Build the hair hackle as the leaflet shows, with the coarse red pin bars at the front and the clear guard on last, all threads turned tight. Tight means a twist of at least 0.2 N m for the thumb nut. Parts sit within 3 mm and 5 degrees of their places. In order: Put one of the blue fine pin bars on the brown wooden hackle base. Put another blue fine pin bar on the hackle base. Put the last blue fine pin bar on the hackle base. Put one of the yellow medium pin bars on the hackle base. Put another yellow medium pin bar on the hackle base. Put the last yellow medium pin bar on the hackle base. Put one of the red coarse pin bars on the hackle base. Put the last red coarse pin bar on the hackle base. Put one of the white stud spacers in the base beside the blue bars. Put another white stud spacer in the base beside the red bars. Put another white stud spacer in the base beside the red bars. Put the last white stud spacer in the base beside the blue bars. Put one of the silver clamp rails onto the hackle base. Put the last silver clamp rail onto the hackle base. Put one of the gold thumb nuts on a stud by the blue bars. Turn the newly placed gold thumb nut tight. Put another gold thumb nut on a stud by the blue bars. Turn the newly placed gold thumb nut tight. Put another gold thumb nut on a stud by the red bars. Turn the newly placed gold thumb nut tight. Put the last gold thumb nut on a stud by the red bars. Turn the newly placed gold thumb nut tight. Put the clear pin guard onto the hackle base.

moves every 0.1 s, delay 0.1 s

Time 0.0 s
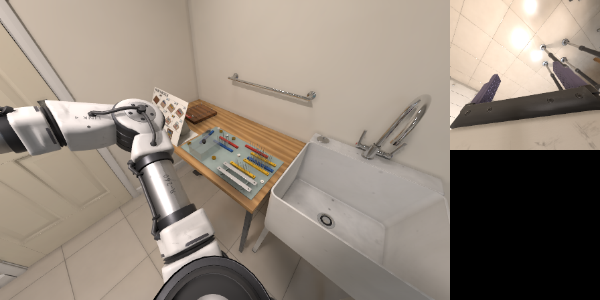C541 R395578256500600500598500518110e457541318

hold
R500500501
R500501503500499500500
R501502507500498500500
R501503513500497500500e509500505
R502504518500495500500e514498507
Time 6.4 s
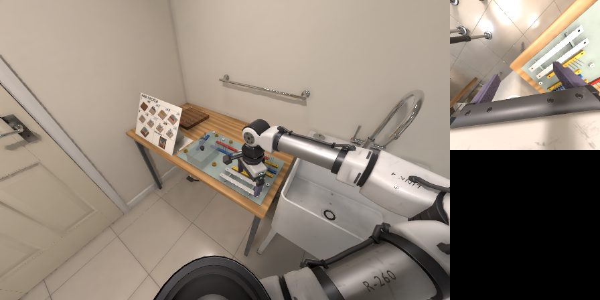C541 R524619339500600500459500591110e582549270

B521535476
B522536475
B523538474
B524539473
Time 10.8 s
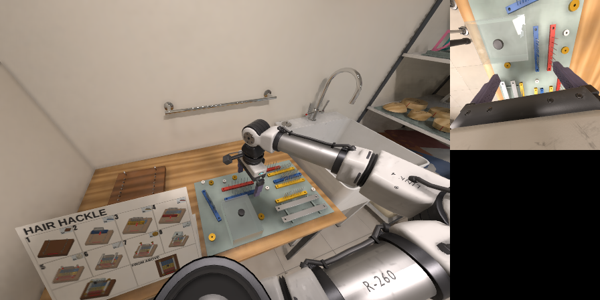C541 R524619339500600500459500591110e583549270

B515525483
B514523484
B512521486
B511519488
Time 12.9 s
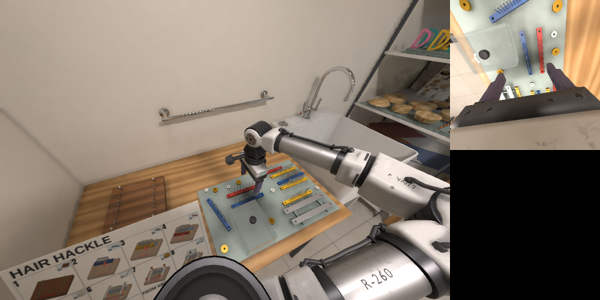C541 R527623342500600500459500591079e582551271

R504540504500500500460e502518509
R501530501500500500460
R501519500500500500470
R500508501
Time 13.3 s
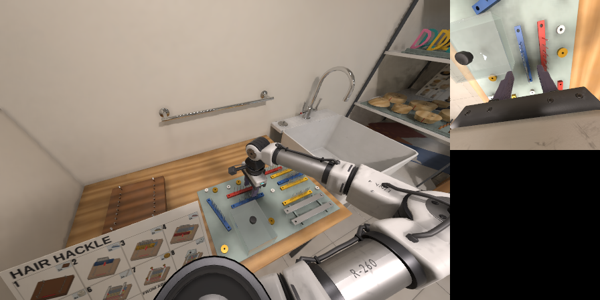C541 R529639343500600500460500591042e583559274

R500503500
hold
hold
hold
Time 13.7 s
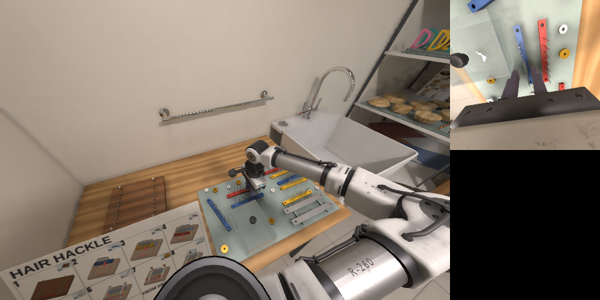C541 R529642343500600500460500592026e583560275

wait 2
R500506501500500499500
R500513501
R500520501
R500522500
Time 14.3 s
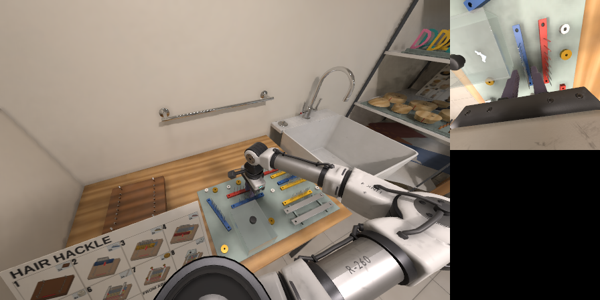C541 R529646344501600500460501592026e583563276

R500518500
R500512500501500500474
R500506500
hold
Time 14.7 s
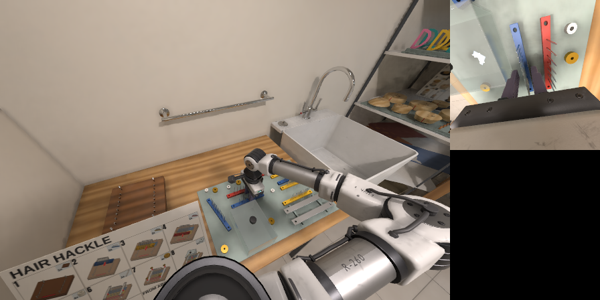C541 R529651344501600500460500592026e584566277

R500500500
hold
hold
R500499500
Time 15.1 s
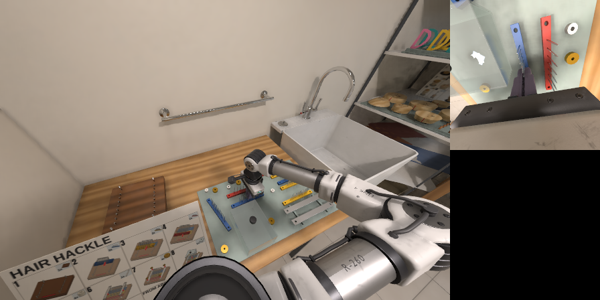C541 R529652344500600501460500592002e584566277

R500493500e499491499
R500484500
R500470500
R499460500
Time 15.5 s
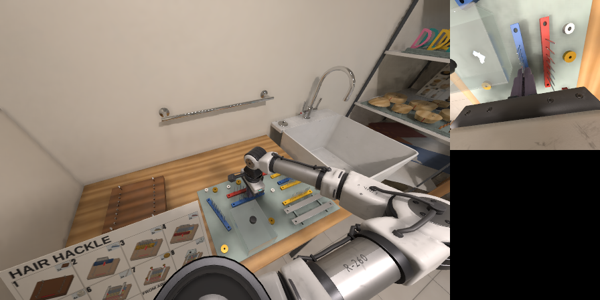C541 R529647344501600501460500591002e583563276

R494462500
R485471501e494484506
R468481503e489487521
R451487504e484490534
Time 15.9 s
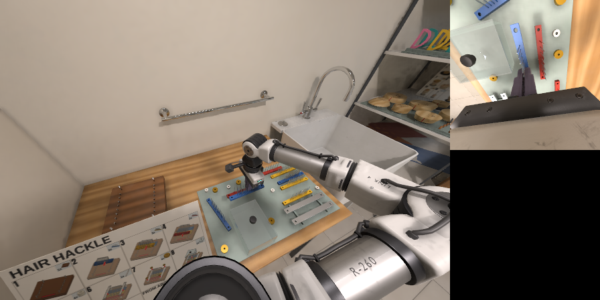C541 R525634344501600501460500592002e582557275

R438493504499501500500e478493545
R433496505e472496551
R431498506500501501500e467498552
R431499506e463499551
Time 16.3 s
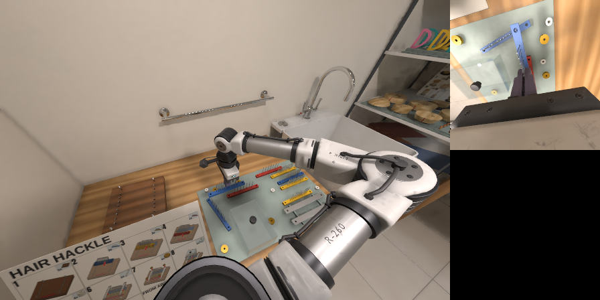C541 R501631346501600500461501592002e574553292

R431500505500501501500e459500549
R431500505e453501548
R430500505500501500500e449502545
R431499506e446503541
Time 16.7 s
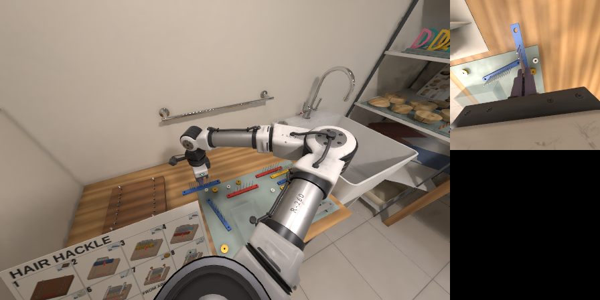C541 R473631348501600500462501592002e557553312

R431500505501501501500e444504536
R431500505501501501500e443504531
R431500505500501501500e439505527
R431500506500501500500e437507523
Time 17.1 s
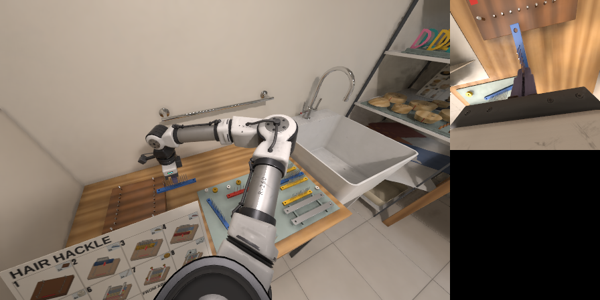C541 R445631350501600500463500593002e534555327

R431501506500501500500e436509518
R431502505e435509513
R432507505500501501500e437511508
R436511506501501501500
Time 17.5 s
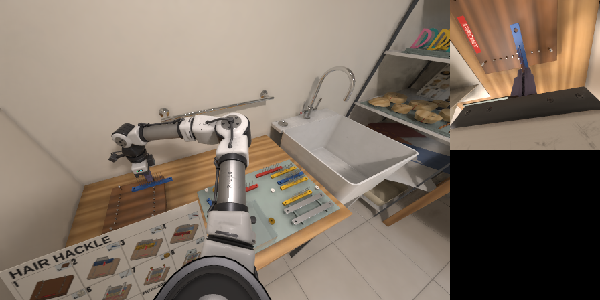C541 R418632352501600499464501593002e508558335

R447517505
R459521504501501501500
R478520503
R492516502
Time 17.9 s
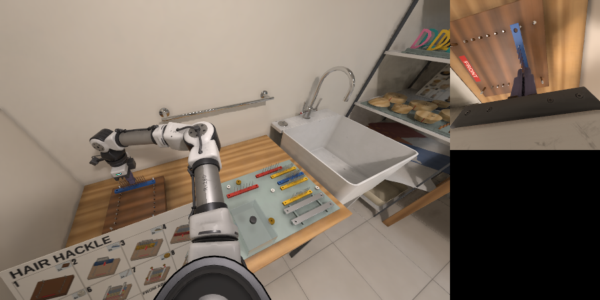C541 R397639354500600500466500594002e486565336

R500509502500500500500
Re498500500
hold
hold
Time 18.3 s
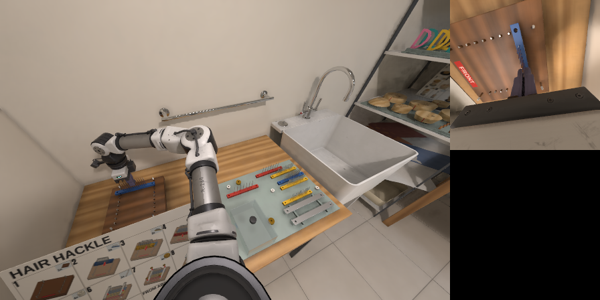C541 R397642354500600500466500594002e483567336

hold
R501501501
R502504502
R501507502
R501509501
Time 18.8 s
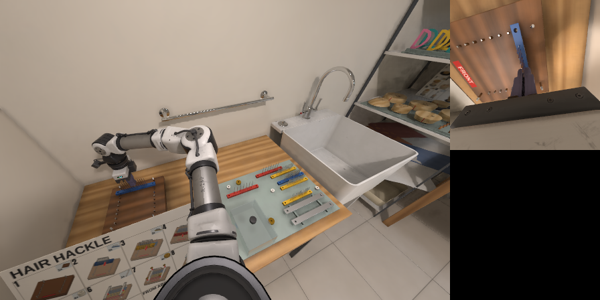C541 R397643355500600500466500594002e484568336

R500509500
R500507500
R500504500
hold
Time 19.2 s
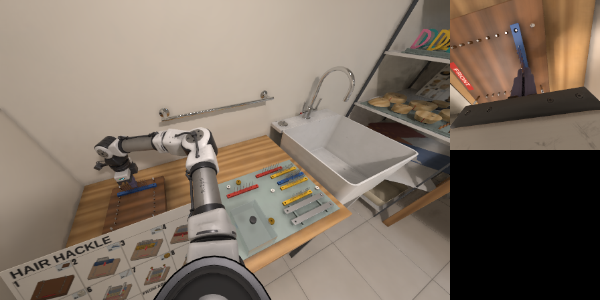C541 R397646355501600500466500594002e483570336

R500501500500500501500
hold
hold
R500502500500500501510
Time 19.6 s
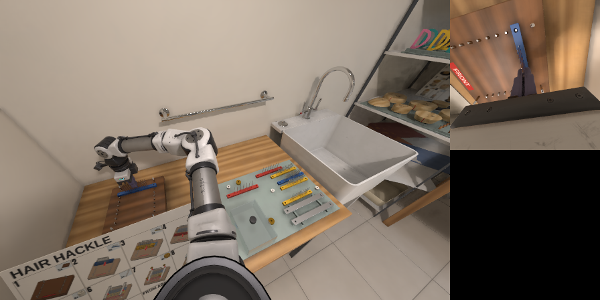C541 R397646355500600500466500594002e483570336

R500502500500500501507
hold
hold
hold
hold
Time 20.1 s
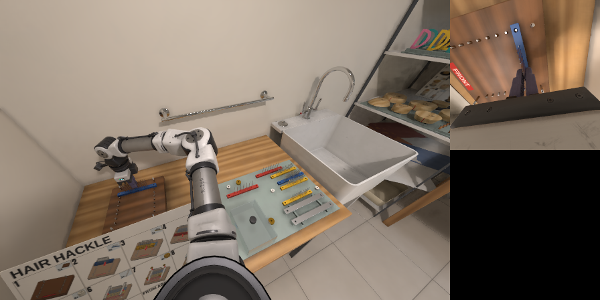C541 R397647355500600501466500594008e483570336

R500495500
R500489500
R500480500e501488499
R501473500e502482498
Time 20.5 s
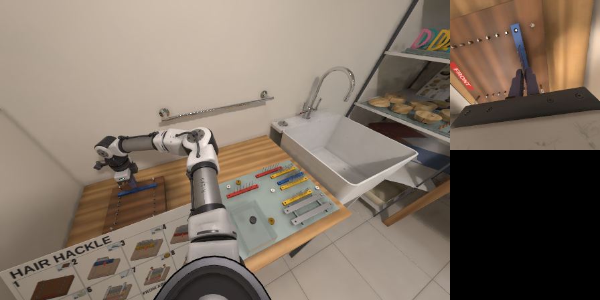C541 R397645355500600500466499594008e484569336

R510474501
R524483503
R541493505500500500514
R556497507e553490500
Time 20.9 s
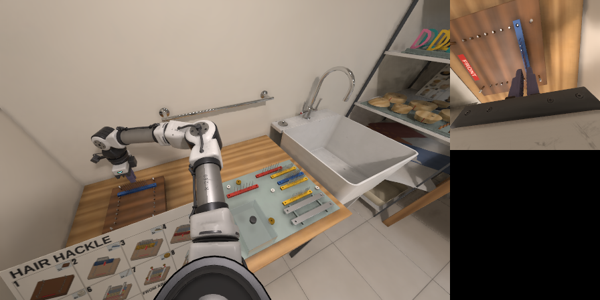C541 R401636355499600501466499594008e489563336

R564498507499499499500e558490497
R568498507e560491493
R568499507500499500500e561494489
R568500508500499500500e559494485
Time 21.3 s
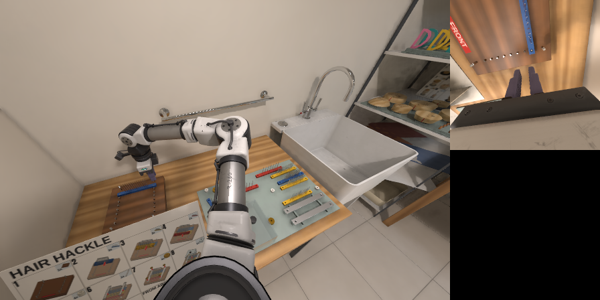C541 R425635358500600500465500594022e511560335

R568500508e557495481
R568500508e554496478
R568500508500499499500e553498475
R568500508e550498472
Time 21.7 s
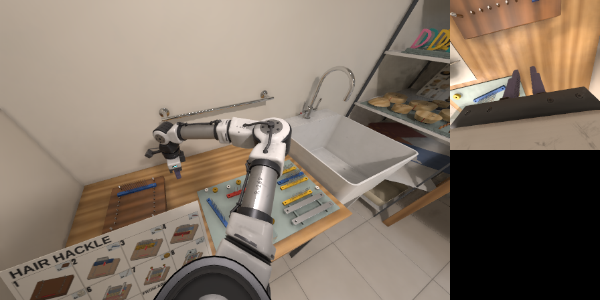C541 R456634361499600500464499593022e540557325

R568501507e546499470
R568501508e543499468
R568500508500499500500e540500467
R568500508e536501467
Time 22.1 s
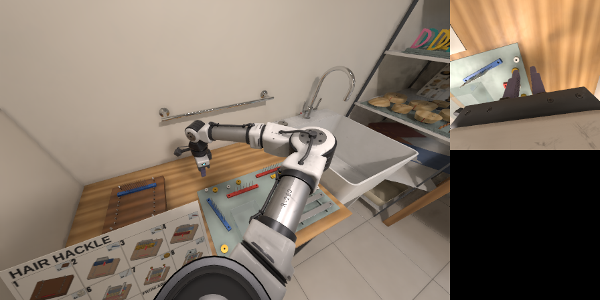C541 R480634364500600501463499593022e554557316

R568500507e532501467
R568500507500499499500e528502468
R568500508e525503469
R568500508e521502471
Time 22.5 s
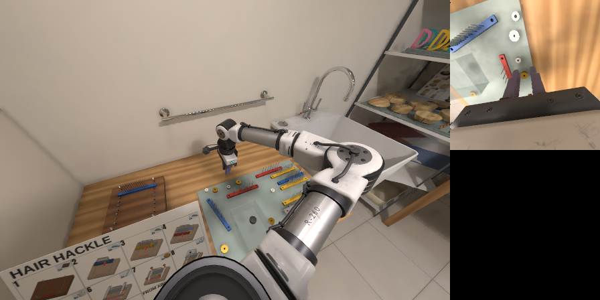C541 R507635367500600500462499592022e568558302

R568500508e518504474
R568500508500499500500e516506476
R568500507e513506480
R568500507e510504483
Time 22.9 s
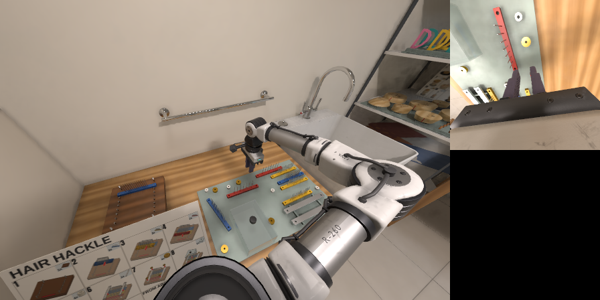C541 R534635370500600500461499592022e576560291

R568500507500499499500e508506487
R568501508e506509491
R567503508e504510496
R566505507e502510500
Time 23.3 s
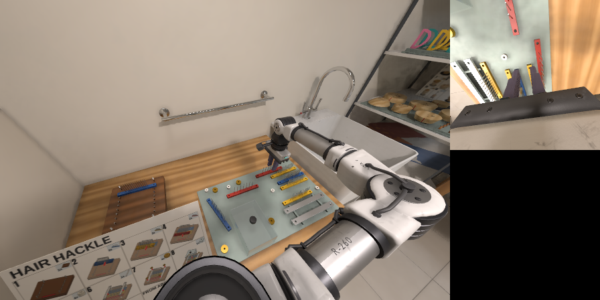C541 R562635373500600500459500591022e579563285

R559508507500499500500e500511503
R549510506
R533513505
R517513503
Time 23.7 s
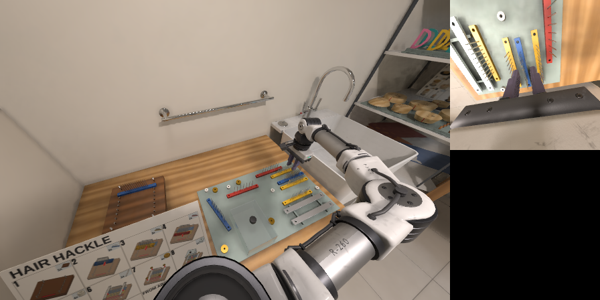C541 R586637376499600500459500591022e580567286

R505511501
hold
hold
hold
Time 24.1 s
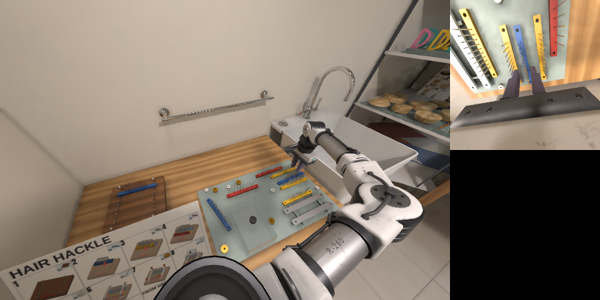C541 R590642376499600500459500591022e580570287

R500507501
R500514501501501499500
R499520500
R499521500e500507501
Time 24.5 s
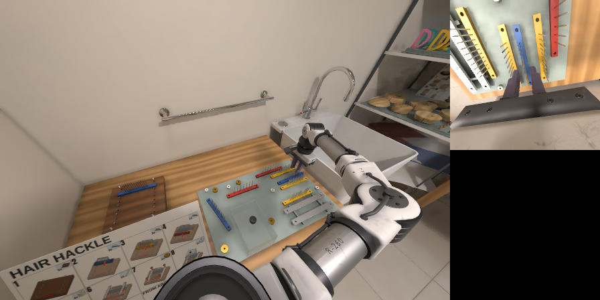C541 R590644376500600500459500591022e580572288

R500518500
R500512500500500500478
R500506500
hold
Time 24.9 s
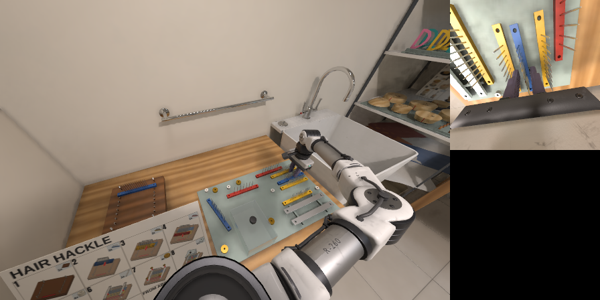C541 R590651376500600500459500591022e580575288

hold
hold
R500500500
R500499500
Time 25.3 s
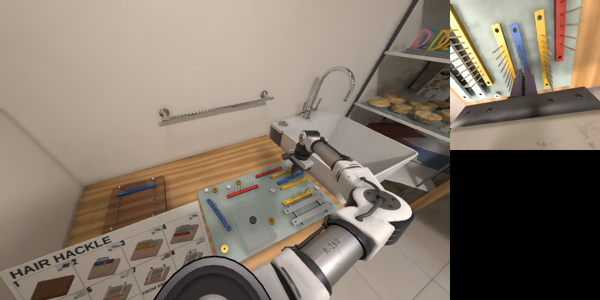C541 R590652376500600501459500591002e580575288

R500493500
R498485500
R492470499
R484459497e501476494
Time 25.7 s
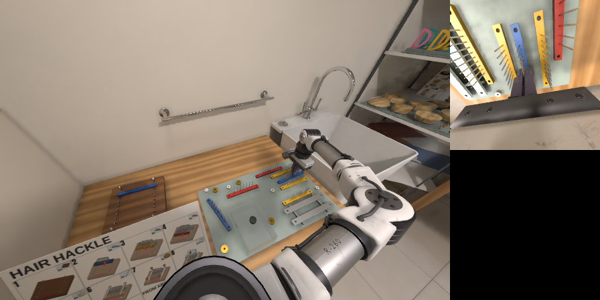C541 R590649376500600501459500591002e580574288

R470453495e500469494
R457456493e499470493
R445465493e498475495
R439475492499501501500e497481497
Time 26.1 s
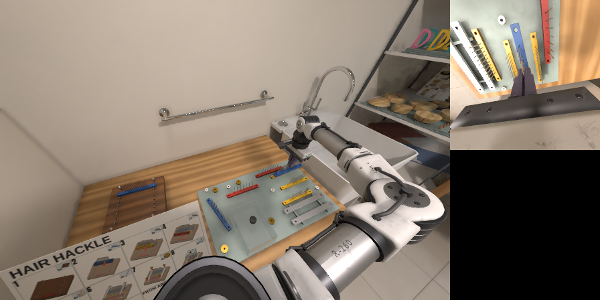C541 R579632375501600501459500591002e580563284

R435487491e495485503
R434494491e494488506
R433498491e492490511
R432500491500501500500e491493514
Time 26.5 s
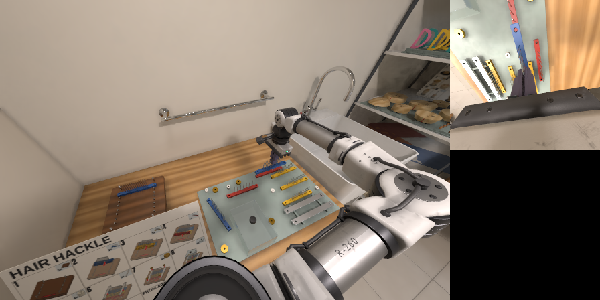C541 R554625371501600500460500592002e578556285

R432500491e489493517
R432500491e486493521
R433500491e483493524
R433500491499501501500e481495526
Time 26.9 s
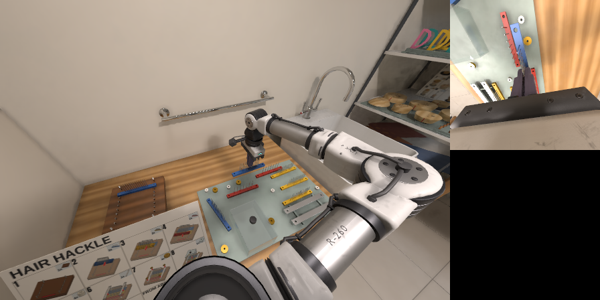C541 R527625368501600501461500592002e574553292

R433500491e478494528
R434500491e475496530
R434500491e472496531
R433500490e468497532
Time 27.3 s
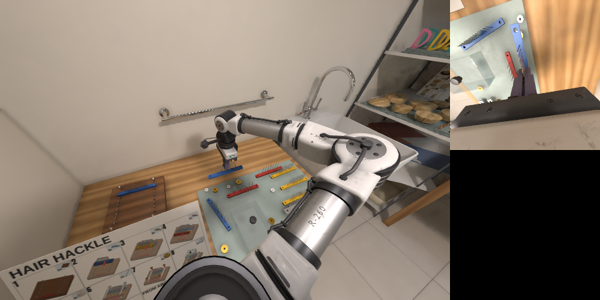C541 R500625364500600500462500593002e565550303

R433500490500501500500e463497533
R433500491e461499532
R434499491e457500531
R433499491500501501500e454500529
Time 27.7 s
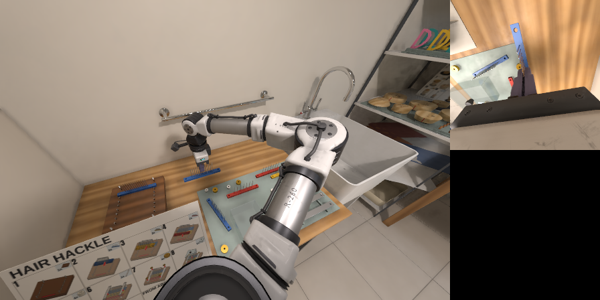C541 R473625360501600500463500593002e550549316

R433500491e451501527
R433500491e448501524
R433500491e446503521
R434499491e444504518
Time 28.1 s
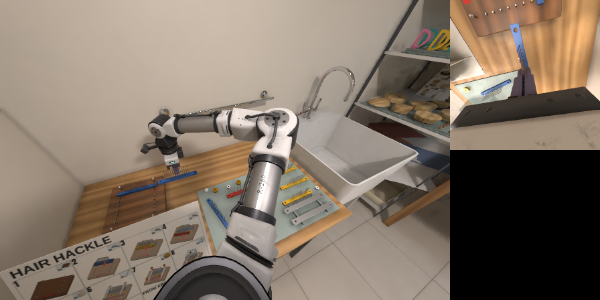C541 R447625357500600500464500593002e530550327

R434501490500501500500e442506515
R434503490e441508511
R436506491e442510507
R441508492e445512504
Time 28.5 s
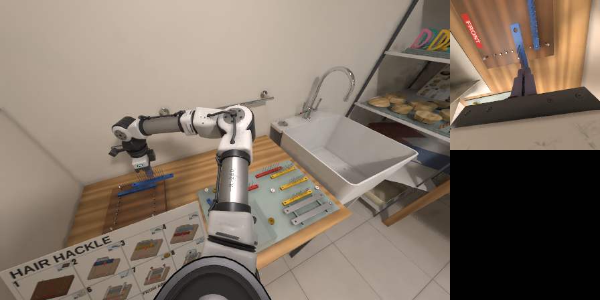C541 R420626353501600500465501594002e506552333

R453512494501501501500e456513502
R466517496e468514501
R483526499e483514501
R494531500e493515502
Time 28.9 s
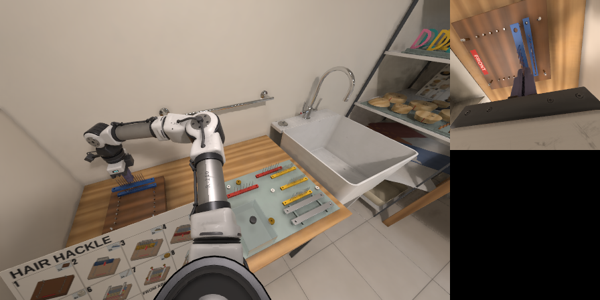C541 R400631350500600500466500594002e488557334

R500527500e500512502
R500518500
R500509500
hold
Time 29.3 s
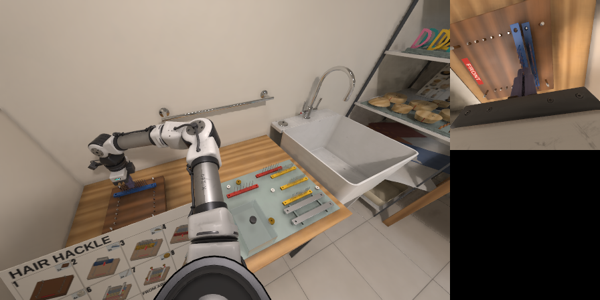C541 R399641350500600500466500594002e486562335

hold
hold
R501502501
R501505501
R501508501
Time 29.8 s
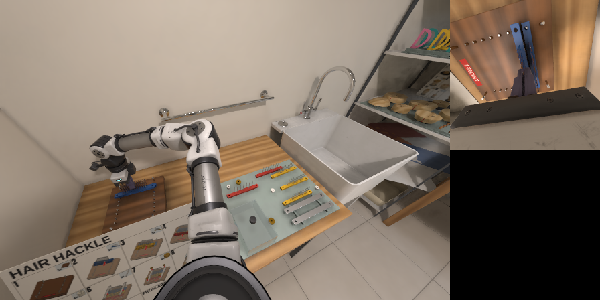C541 R399642350500600500466500594002e486563335

R500509500
R500508500
R500507500
hold
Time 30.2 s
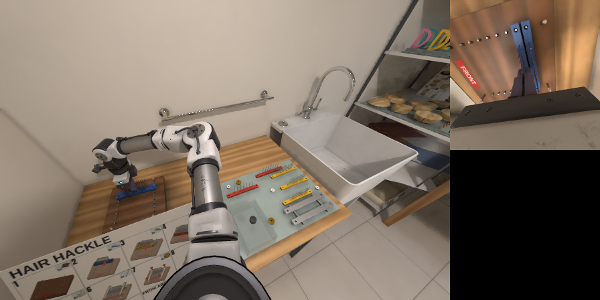C541 R399646350500600500466500594002e485565335

hold
hold
R500501500499500500510
R500501500499500501507
hold
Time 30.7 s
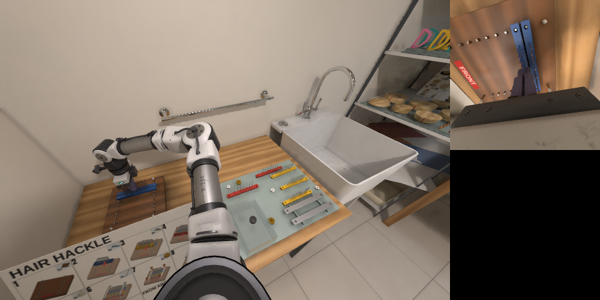C541 R399646350501600500466500594002e485565336

hold
R500502500
hold
R500497500
